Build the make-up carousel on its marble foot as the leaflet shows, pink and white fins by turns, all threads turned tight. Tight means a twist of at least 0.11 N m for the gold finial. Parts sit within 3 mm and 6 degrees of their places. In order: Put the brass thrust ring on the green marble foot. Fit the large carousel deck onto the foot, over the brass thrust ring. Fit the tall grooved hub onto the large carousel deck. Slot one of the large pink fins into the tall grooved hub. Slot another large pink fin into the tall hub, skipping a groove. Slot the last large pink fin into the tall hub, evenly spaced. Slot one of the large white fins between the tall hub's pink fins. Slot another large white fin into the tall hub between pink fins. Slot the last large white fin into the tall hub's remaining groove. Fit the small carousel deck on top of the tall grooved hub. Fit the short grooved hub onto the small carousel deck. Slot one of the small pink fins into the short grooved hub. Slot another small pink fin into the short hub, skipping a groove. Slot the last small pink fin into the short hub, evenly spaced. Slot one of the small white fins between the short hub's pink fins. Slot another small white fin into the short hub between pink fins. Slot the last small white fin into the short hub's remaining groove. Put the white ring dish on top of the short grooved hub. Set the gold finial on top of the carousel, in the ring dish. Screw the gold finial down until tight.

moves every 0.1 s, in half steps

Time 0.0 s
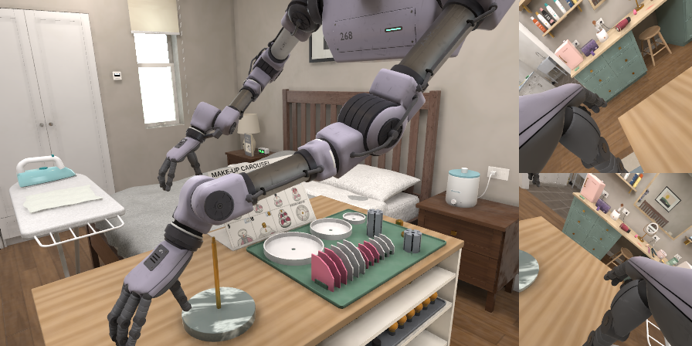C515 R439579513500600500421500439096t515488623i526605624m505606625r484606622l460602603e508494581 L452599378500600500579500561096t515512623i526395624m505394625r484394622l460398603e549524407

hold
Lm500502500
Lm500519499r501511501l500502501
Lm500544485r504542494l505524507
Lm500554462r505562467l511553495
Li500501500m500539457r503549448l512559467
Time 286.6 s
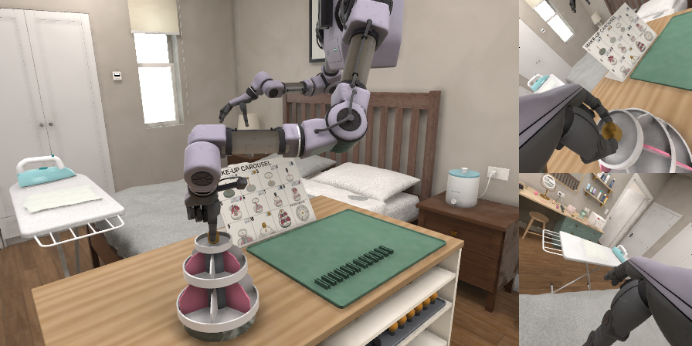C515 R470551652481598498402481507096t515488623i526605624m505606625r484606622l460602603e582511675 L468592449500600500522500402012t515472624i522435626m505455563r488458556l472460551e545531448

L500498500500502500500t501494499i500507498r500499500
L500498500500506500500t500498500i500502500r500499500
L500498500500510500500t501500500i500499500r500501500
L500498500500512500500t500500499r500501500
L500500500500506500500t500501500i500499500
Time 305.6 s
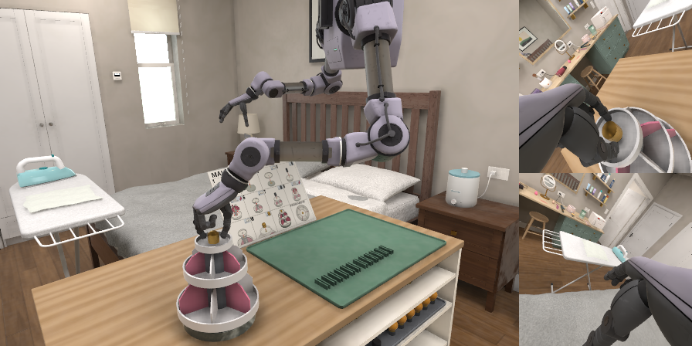C515 R470551652481598498402481507096t515488623i526605624m505606625r484606622l460602603e582511675 L469593448501600501599499516020t515477624i523429626m505456573r489460565l473462558e573542460

L501500502496390502500
L501498502496388502500t500501501
L502500504497388499500
L500500504497390499500
L500500504497390499500
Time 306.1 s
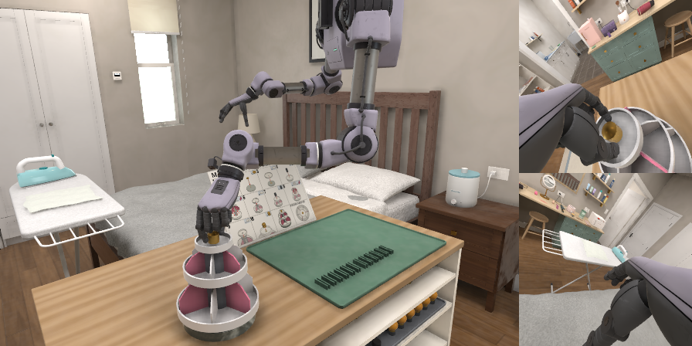C515 R470551652481598499402481507096t515488623i526605624m505606625r484606622l460602603e582511675 L469593448500600501542499591021t515479625i523429626m505457574r489460566l473462559e561547483

L500498504497386499500
L499498503499388498500
L499498503499390498500
L499498503499400498500
L499498503498416496500
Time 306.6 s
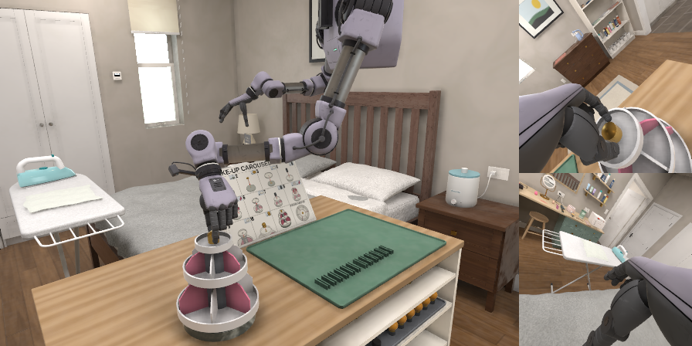C515 R470551652481598499402481507096t515488623i526605624m505606625r484606622l460602603e582511675 L469593449499600500448499585021t515479625i523429626m505457574r489460566l473462559e536542488

L501498502500450496500
L501498502501480497500
hold
hold
L499500498500496500500t500496500i500503500
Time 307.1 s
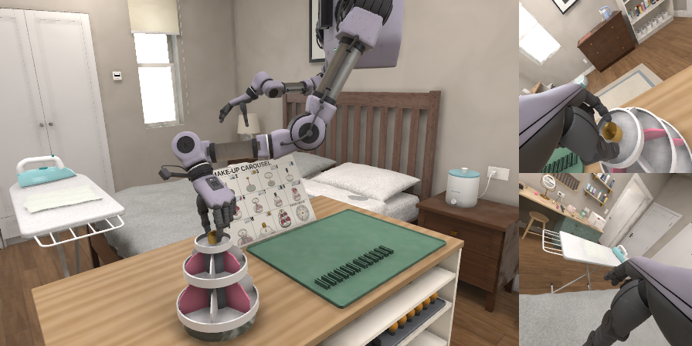C515 R470551652481598498402481507096t515488623i526605624m505606625r484606622l460602603e582511675 L469593449500600500430500571021t515479625i523429626m505457574r489460566l473462559e530539487

L500500500500494500500t500493500i499506500
L500500500500494500500
L498500501500494500500t500494500i499506500
L500500500500498500500t501496499i500503499
L500500500500508500500t501492498i499507498m500500498r500500498l500500498
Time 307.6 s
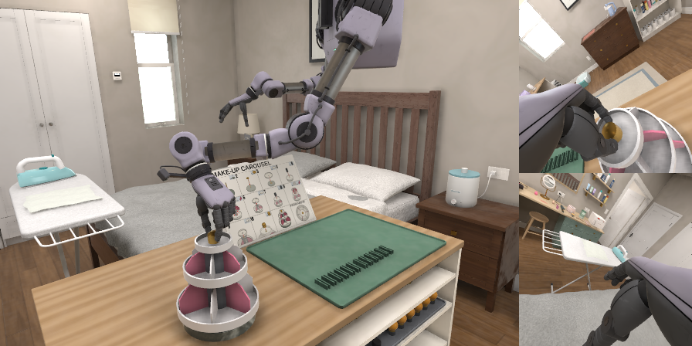C515 R470551652481598498402481507096t515488623i526605624m505606625r484606622l460602603e582511675 L469592449500600500427500568013t514473625i522434626m505457574r489460566l473462559e529538487

L502502499500540500500t501491497i499509497m500500497r500500497
L501502497500574500500t501489497i499510497m500500497r500500497l500500497
L503502497500600500500m500500497r500500497
L501500497501614502500m500500497r500500497l500500498
L500500496501620502500m500500497r500500497l500500498
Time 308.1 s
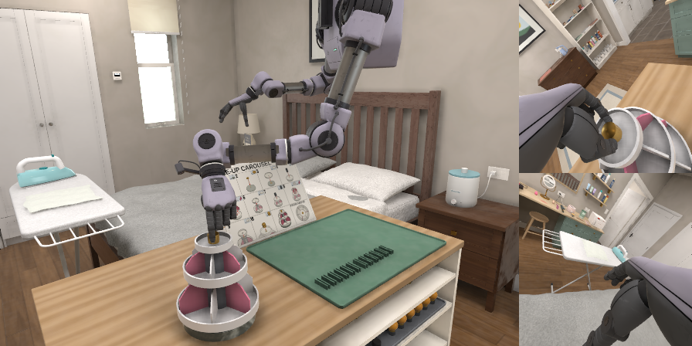C515 R470551652481598498402481507096t515488623i526605624m505606625r484606622l460602603e582511675 L469593449500600501485499599011t514472624i522435625m505456569r489460561l473462556e546545489

L500500496499622503500
L498500496499622503500m500500497r500499497l500499498
L498500496499624503500
L498500496501624502500m500500497r500499498l500499498
L497500497501620502500
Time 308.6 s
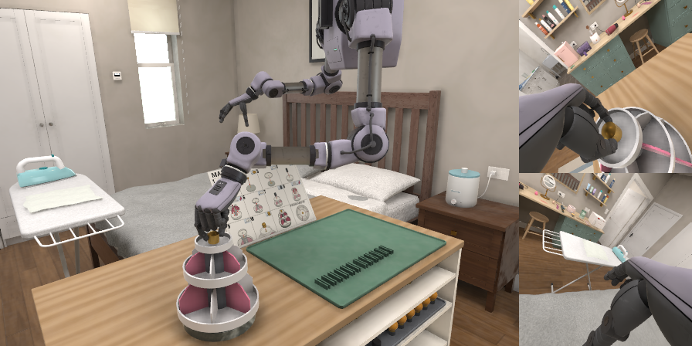C515 R470551652481598498402481507096t515488623i526605624m505606625r484606622l460602603e582511675 L469593448501600500581499558011t514472624i522435625m505456565r488459557l473461553e569546474

L497500499501622502500m500499498r500499499l500499498
L497500499503622501500
L497500499503622501500
L497500499503620501500
L498500501504620500500
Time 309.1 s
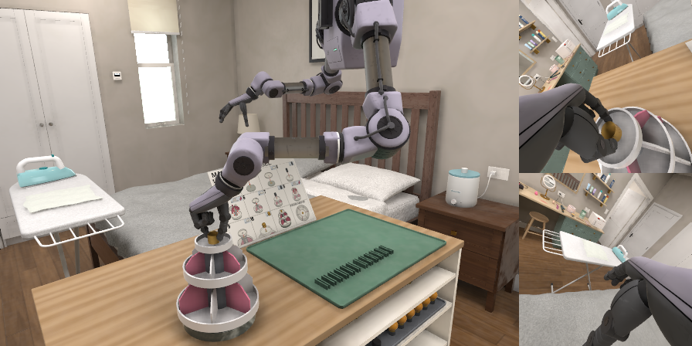C515 R470551652481598498402481507096t515488623i526605624m505606625r484606622l460602603e582511675 L468593448500600498589499454012t515472624i522435625m505455563r488458556l472460551e568535448

L496498502504618498500
L497498503504612498500
L497498503504594500500
L499496503504560500500
hold
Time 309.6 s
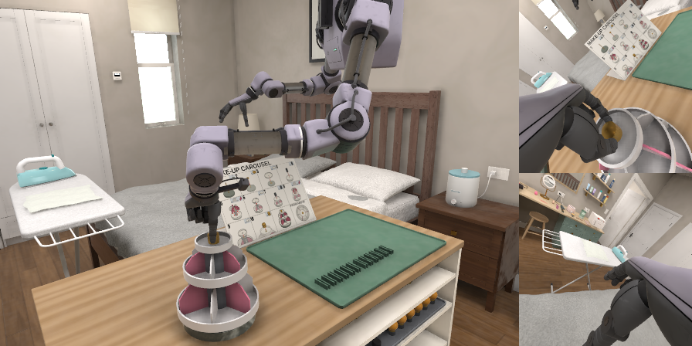C515 R469551652481598499402481507096t515488623i526605624m505606625r484606622l460602603e582511675 L468593448499600500523500403012t515472624i522435626m505455563r488458556l472460551e546531448

hold
L498498501499500498500
hold
hold
L498498501500506500500t501493498i499507498r500499499
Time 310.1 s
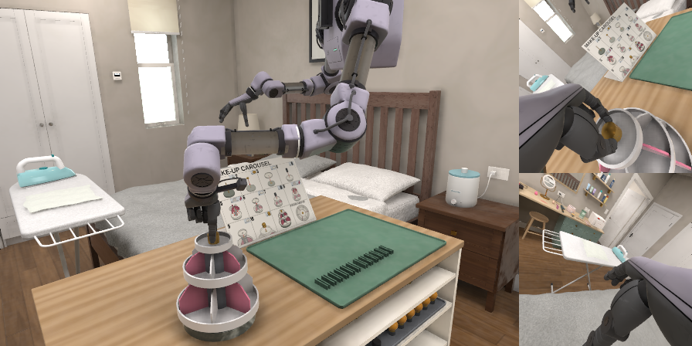C515 R470551652481598498402481507096t515488623i526605624m505606625r484606622l460602603e582511675 L468593448500600500522500402012t514472624i522435626m505455563r488458556l472460551e545531448

L498498501500512500500t501498500i500503500r500499500
L500498500500512500500t500501500i500499500r500501500
L500500500500504500500r500501501
L500500500500472500500t499500500i500499500
L502500499500438500500t500501500i500499500
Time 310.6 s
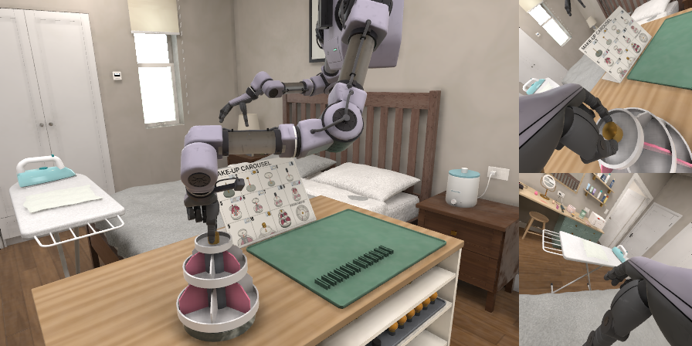C515 R469551652481598498402481507096t515488623i526605624m505606625r484606622l460602603e582511675 L467593449500600500522500402015t514474625i522433626m505455563r488458557l472460551e545531448

L505502496500410500500t500502500i500497500
L503502497500396500500t500504500i500496500m500501503r500501502l500501502
L502500499501388502500t500503500m500500506r500501505l500501504
L503500501501388502500m500500506r500501505l500502506
L503500501501390502500t501501500m500500506r500501506l500501505
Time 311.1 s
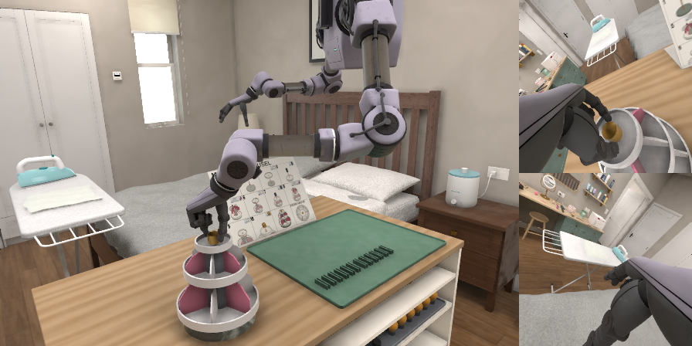C515 R470551652481598498402481507096t515488623i526605624m505606625r484606622l460602603e582511675 L468593448501600500590499457020t514478625i523429626m505456568r489459561l473462555e568535448

L502500499499388503500m500501505l500501504
L503500501499388503500r500500503
L503500503498388501500m500500502
L503500501498388501500r500500501
L503500501496388500500
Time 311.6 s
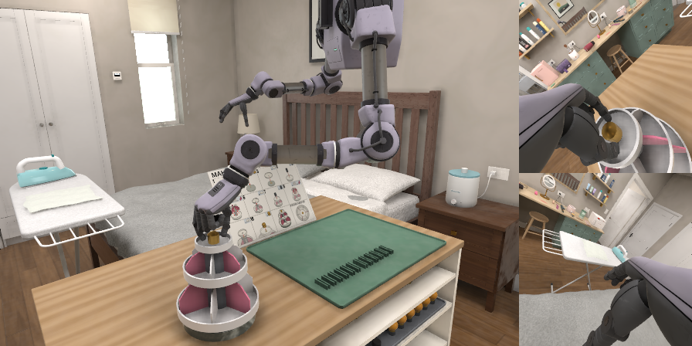C515 R470551652481598499402481507096t515488623i526605624m505606625r484606622l460602603e582511675 L469593448500600502585499552020t515478625i523429626m505457574r489460566l473463559e571545471

L503500503497388499500
L500500504497388499500
L499500503497390499500
L500500504497388497500
L502500504498388496500
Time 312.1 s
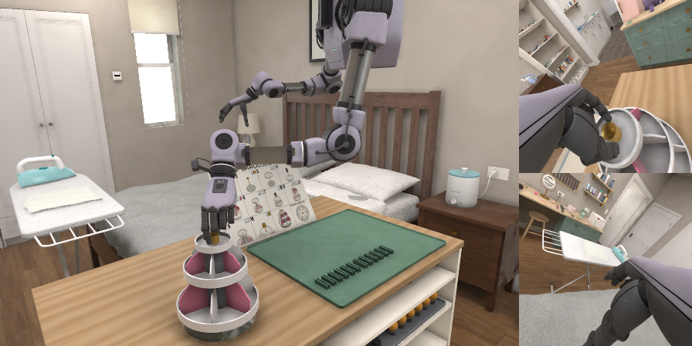C515 R470551652481598499402481507096t515488623i526605624m505606625r484606622l460602603e582511675 L469593448499600501502499600021t515478625i523429626m505456574r489460566l473463559e551546488

L499498503499392498500
L499498503499400498500
L499498503498416496500
L501498502498446496500
hold
